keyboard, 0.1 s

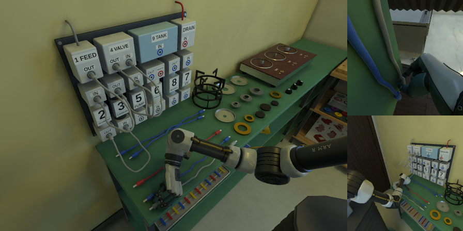R -43 668 285, -65 62 -43, 56 0 -83, 3, tips 15 33 124, 16 58 126, 7 44 69, -10 40 61, -21 40 55. Base. Camera 1481, 1 67 74, 100 -1 0

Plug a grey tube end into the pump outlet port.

> r1 x3
